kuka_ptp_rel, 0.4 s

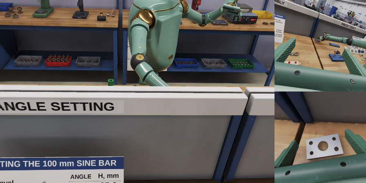R joints 52 53 -58 53 36 -36 -112, 620 -619 51, 67 -43 -60, -54 -84 0, 110. L joints 28 60 3 119 -70 66 -49, 423 224 427, 32 -94 -7, -93 -33 13, 110. Torso joints 383. Base. Camera 848 -1412 806, -48 70 -53, 81 58 4

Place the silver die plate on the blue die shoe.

R: PTP_REL {A1 -0.55, A2 -0.26, A3 0.22, A4 -0.09, A5 -0.99, A6 0.08, A7 0.98}
